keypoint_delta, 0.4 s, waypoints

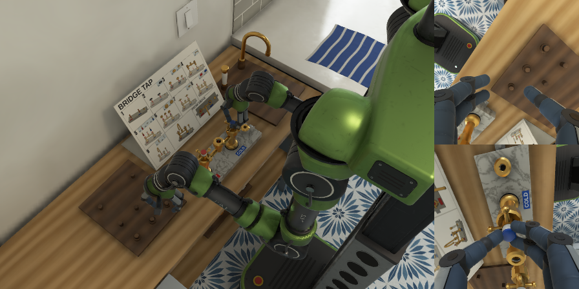R 51 1089 840, -11 99 -6, 72 4 -69, 7, tips 0 -12 144, 12 14 145, -12 11 146. L -163 1089 517, 0 100 0, -100 0 9, 46, tips 0 32 145, 12 -31 147, -12 -30 146. Base. Camera 1262, 0 83 56, 100 0 0

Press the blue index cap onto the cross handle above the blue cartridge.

R501497501506499494496499504t500527485i500479491m500477489 L499500501505500499496500500t500499500i500500500m500499500 B500500500
